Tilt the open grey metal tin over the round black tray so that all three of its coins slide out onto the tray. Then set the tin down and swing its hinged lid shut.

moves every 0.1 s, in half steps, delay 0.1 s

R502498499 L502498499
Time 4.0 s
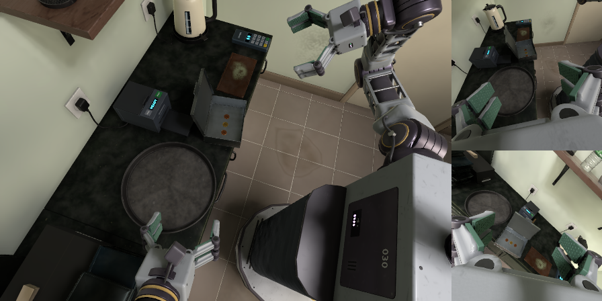C567 R548604362420559507491477597112e639652394 L488631263517562577599490487112e514654145

R497504497498502500500
R490516498494504499497
R476538496489506495500
R462562495481508493494
R452578493478510491500
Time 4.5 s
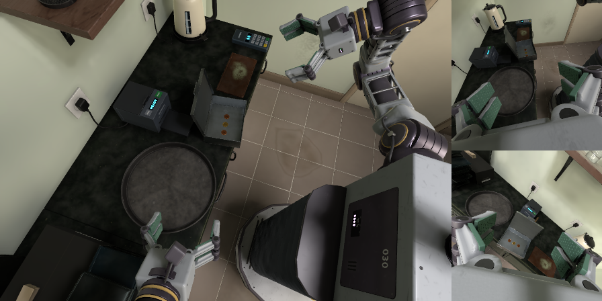C567 R544610362421561506494484599107e639654394 L488631263517562577599490487112e514654145

R450588493476512488488
R451592491478512489500
R454594487480510487483 L503496497
R459594484481510485500
R463596483483508484479
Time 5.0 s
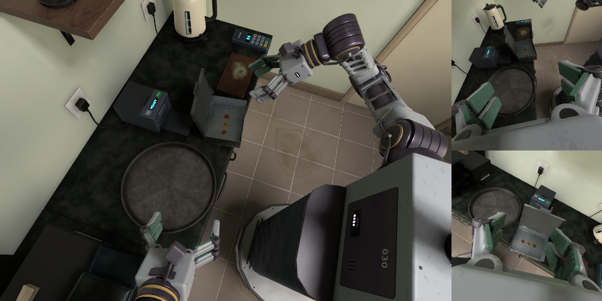C567 R530636360429571499504505600080e640660391 L488631263517562577599490487112e514654145

R465596482488506481500
R469596483490506479500
R475592484494504480488e476494505
R479590483499502479500e453538491
R480588481501502478494e440550486
